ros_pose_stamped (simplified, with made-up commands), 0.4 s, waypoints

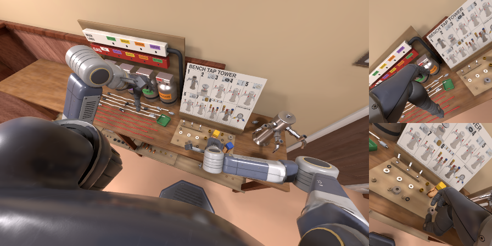R 354 -20 873, 0 0 -100, 100 -5 0, 13, tips 18 27 107, 17 66 108, 6 43 74, -10 40 66, -22 39 60. L 382 296 1131, 0 0 -100, -100 0 0, 96, tips 15 12 123, 21 -106 124, 4 -106 125, -13 -107 122, -28 -104 102. Base. Camera 98 24 1507, 50 18 -85, 33 -94 0
right_pose: {position: {x: 0.3545, y: -0.0202, z: 0.8726}, orientation: {x: -0.724, y: -0.689, z: 0.001, w: 0.002}}
right_gripper: {position: 0.0129}
right_thumb: {thumb_x: 0.0175, thumb_y: 0.0269, thumb_z: 0.1069}
right_index: {index_x: 0.0174, index_y: 0.0664, index_z: 0.1079}
right_middle: {middle_x: 0.0056, middle_y: 0.0433, middle_z: 0.0743}
right_ring: {ring_x: -0.0100, ring_y: 0.0405, ring_z: 0.0657}
right_little: {little_x: -0.0217, little_y: 0.0394, little_z: 0.0595}
left_pose: {position: {x: 0.3818, y: 0.2958, z: 1.1306}, orientation: {x: 0.707, y: -0.707, z: 0.000, w: 0.001}}
left_gripper: {position: 0.0960}
left_thumb: {thumb_x: 0.0150, thumb_y: 0.0120, thumb_z: 0.1231}
left_index: {index_x: 0.0211, index_y: -0.1057, index_z: 0.1242}
left_middle: {middle_x: 0.0040, middle_y: -0.1062, middle_z: 0.1253}
left_ring: {ring_x: -0.0125, ring_y: -0.1069, ring_z: 0.1215}
left_little: {little_x: -0.0281, little_y: -0.1044, little_z: 0.1022}
base: {forward: 0.0000, left: 0.0000, turn_left: 0.000}

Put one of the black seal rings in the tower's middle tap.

right_pose: {position: {x: 0.3844, y: 0.0379, z: 0.8245}, orientation: {x: -0.734, y: -0.679, z: -0.003, w: -0.001}}
right_thumb: {thumb_x: 0.0177, thumb_y: 0.0271, thumb_z: 0.1069}
right_index: {index_x: 0.0171, index_y: 0.0663, index_z: 0.1080}
right_middle: {middle_x: 0.0066, middle_y: 0.0433, middle_z: 0.0743}
right_ring: {ring_x: -0.0100, ring_y: 0.0405, ring_z: 0.0653}
right_little: {little_x: -0.0215, little_y: 0.0394, little_z: 0.0595}
left_pose: {position: {x: 0.3819, y: 0.2959, z: 1.1305}, orientation: {x: 0.707, y: -0.707, z: -0.001, w: 0.001}}
base: {forward: 0.0000, left: 0.0002, turn_left: 0.000}
